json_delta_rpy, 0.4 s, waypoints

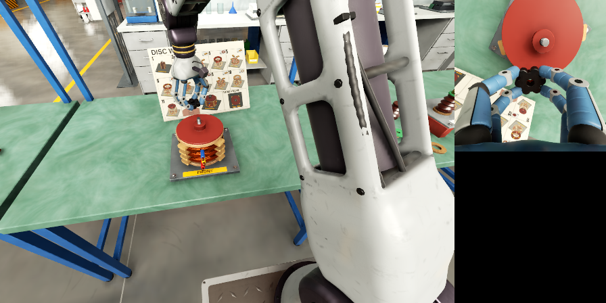R 863 197 1037, -1 0 -100, -60 80 0, 27, tips 19 -23 146, 18 20 145, -18 22 146, -18 -20 145. Base. Camera 294 176 1374, 68 -12 -72, -17 -99 0

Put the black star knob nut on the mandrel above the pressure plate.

{"arm": {"position": {"x": -42.3, "y": -9.4, "z": 13.5}, "rotation": {"roll": 0.3, "pitch": 0.1, "yaw": 44.7}, "grip": 0.10, "thumb": {"thumb_x": -0.2, "thumb_y": 10.6, "thumb_z": -3.4}, "index": {"index_x": 0.0, "index_y": -12.9, "index_z": -4.1}, "middle": {"middle_x": 0.0, "middle_y": -14.8, "middle_z": -4.5}, "ring": {"ring_x": 0.0, "ring_y": 12.7, "ring_z": -4.0}}, "base": {"forward": 0.1, "left": 0.1, "turn_left": 0.0}}
